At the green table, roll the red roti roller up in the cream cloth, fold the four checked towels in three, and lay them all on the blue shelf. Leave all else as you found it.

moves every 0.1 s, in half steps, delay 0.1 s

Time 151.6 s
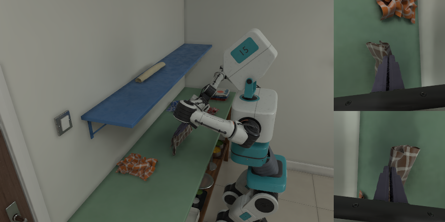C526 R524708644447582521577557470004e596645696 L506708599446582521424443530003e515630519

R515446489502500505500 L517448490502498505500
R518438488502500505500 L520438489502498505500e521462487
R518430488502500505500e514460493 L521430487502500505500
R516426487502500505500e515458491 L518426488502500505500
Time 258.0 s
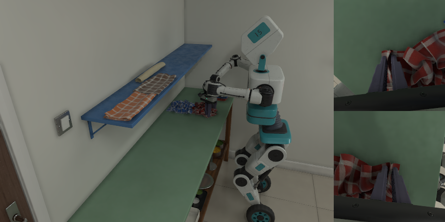C526 R589746757500600500584500446011e640659808 L572746726500600499435500576010e570660654

R491508507500500500495 L492510508502500501495
R491508507 L492508508
hold
R493508506
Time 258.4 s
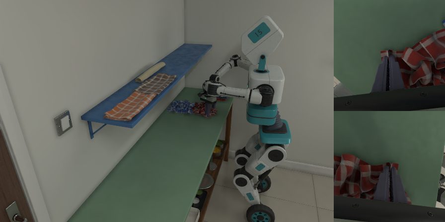C526 R588746757501600500584499446004e640659808 L572746726500600500435500576003e570660654

hold
hold
R496488505 L497488503
R498468504501500503500 L500468500502496501500
R512448498503498503500 L511448489502490501500
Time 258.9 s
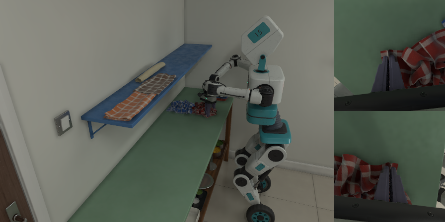C526 R588745758500600500584499446003e640659808 L571745727500600500435500576003e570660654

R524440495503496503500 L520440478502484501500
R529438493501494503500 L524438469502482501500e493452466
R527438492500494500500 L524438464502480501500
R524436489501492498500 L519436460500482500500
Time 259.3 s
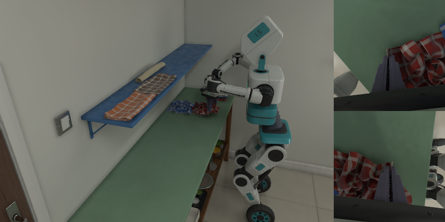C526 R592733757498600501586503448003e645654810 L575733723499600501428498569003e568651648

R521438485501492498500 L514436456498482499500
R517438481499492497500e503470497 L511436453497484497500
R513438479499494497500 L509438454497486497500
R510438481499494497500 L505438452499486497500e503462456
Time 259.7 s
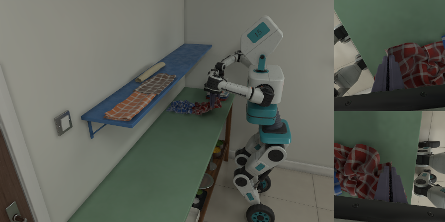C526 R596719754498600501589502454003e647649810 L578719713499600501419498559003e567642639

R509438480499494497500 L502438453499486497500
R505438478499496497500 L500436454497488497500
R502438475500496496500 L498438454497490497500
R500438474500496496500 L496438453497492497500
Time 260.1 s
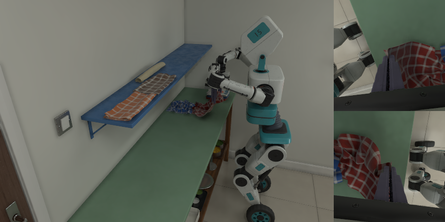C526 R598705749499600500590501457003e645643808 L579705703500600501413500550003e568635628

R499436471499496497500 L494438452497492497500e513470460
R498436469499496497500e482462477 L494436454496492498500
R496438468499496497500e479460474 L494438452497492497500
R497440466497498497500e478464471 L494438452497494497500
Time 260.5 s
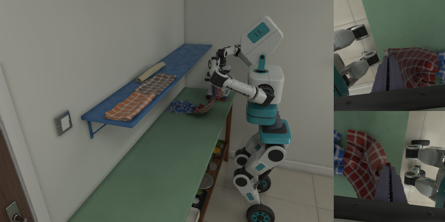C526 R598691743502600500592498460003e641635803 L578691693502600499411502545003e570629618

R498442464497498497500e478468471 L497440451497494497500
R500442463499498497500e479466467 L499442452497494497500
R503440462500498496500e480464465 L500440450497496497500
R505440458498498495500e481464464 L503440447497496497500
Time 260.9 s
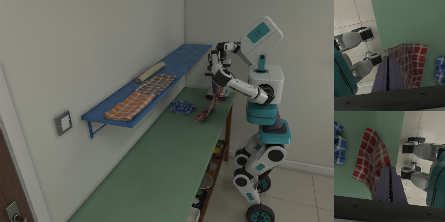C526 R598678735504600498592496462003e636628797 L577678682504600498409505540003e574625609

R508440456498498495500 L506438446498496495500
R511440453498498495500 L506440444498496495500e529474462
R513442449 L509444443498498495500e533470462
R516448448497498497500 L512448442497498497500e531476463
